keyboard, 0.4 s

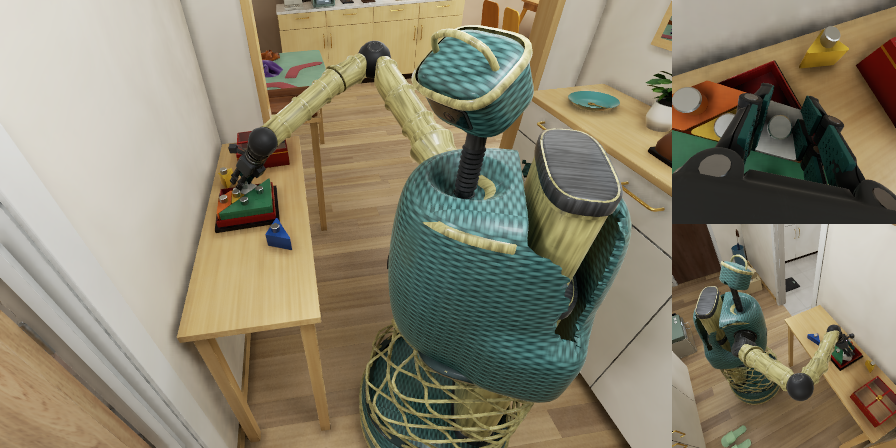R -368 679 1058, -53 78 33, 54 0 84, 35. Base. Camera 775, -3 65 76, 100 5 0

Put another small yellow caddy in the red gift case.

> a1 r18 w1 e1
